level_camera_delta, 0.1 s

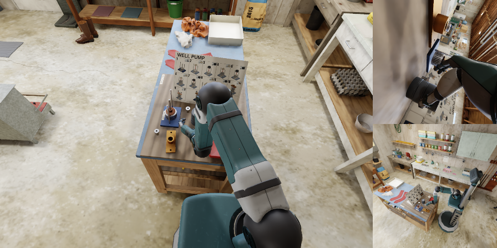R 34 854 574, 33 44 83, -93 0 37, 89, tips 16 -5 125, 21 99 125, 4 98 125. Base. Head 6 56. Camera 925, 0 83 56, 100 0 0

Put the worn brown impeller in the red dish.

R499499499500499500501t500500500i500500500m500500500 E500500
